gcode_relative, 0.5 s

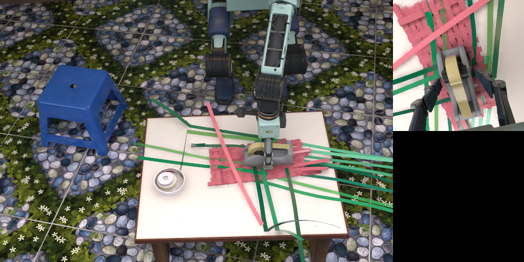R 694 -2 41, 0 1 -100, -100 0 0, 85. Camera 1719 -127 1312, -66 -6 -75, -1 100 -7

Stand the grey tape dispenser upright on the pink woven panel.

G91 G1 X0.2 Y0.1 Z23.2 A0.0 B0.0 C0.0 S84.4
